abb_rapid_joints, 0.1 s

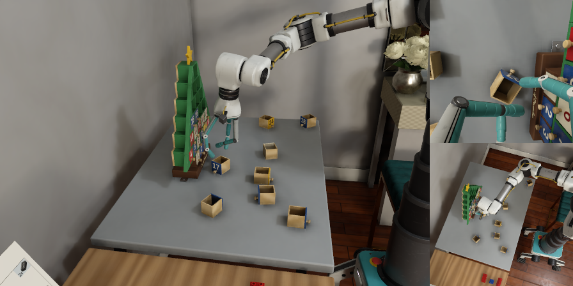R joints 75 22 -90 91 67 -87 105, 633 -46 73, 11 -8 -99, 81 -57 14, 57, tips 0 30 179, 33 19 200, -33 19 200. Torso joints 388. Camera 515 976 653, 12 -88 -47, -99 -12 -5
MoveAbsJ [75.3,22.2,-89.8,90.8,67.2,-86.6,104.7], vmax, fine, tool0;
g_MoveTo 57.4;
Set_thumb [0.0,29.7,179.4];
Set_index [32.8,18.7,199.6];
Set_middle [-33.0,18.8,199.6];
Set_torso [387.6];

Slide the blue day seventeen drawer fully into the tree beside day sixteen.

MoveAbsJ [74.4,21.9,-90.3,89.9,66.3,-85.6,104.4], vmax, fine, tool0;
g_MoveTo 57.3;
Set_thumb [0.0,29.4,179.6];
Set_index [32.5,18.6,199.6];
Set_middle [-33.0,18.7,199.5];
